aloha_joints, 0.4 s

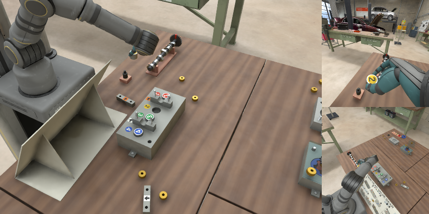R joints 9 31 35 101 35 71 -66, 325 254 1035, -64 3 -77, 5 100 0, 16, tips 13 20 104, 13 59 105, 6 37 55. Torso joints 592. Base. Camera 836 -501 1635, -33 63 -70, 88 47 0
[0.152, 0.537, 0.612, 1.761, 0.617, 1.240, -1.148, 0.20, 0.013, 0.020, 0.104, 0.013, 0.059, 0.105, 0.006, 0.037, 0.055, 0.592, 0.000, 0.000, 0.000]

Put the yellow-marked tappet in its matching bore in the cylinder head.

[-0.062, 0.819, 0.604, 1.627, 0.420, 1.254, -1.236, 0.01, 0.014, 0.027, 0.104, 0.014, 0.052, 0.104, 0.006, 0.037, 0.056, 0.592, 0.000, 0.000, 0.000]
